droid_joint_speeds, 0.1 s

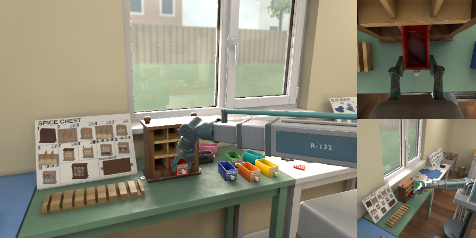R joints -33 85 68 68 -18 -61 37, 661 330 886, 50 1 -86, 2 -100 0, 53. Torso joints 640. Base. Camera -250 652 1318, 92 -31 -23, -32 -95 0

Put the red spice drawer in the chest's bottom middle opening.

[0.09, 0.01, 0.046, 0.047, 0.04, 0.02, -0.10, 0.55, 0.000, 0.000, 0.000, 0.00]
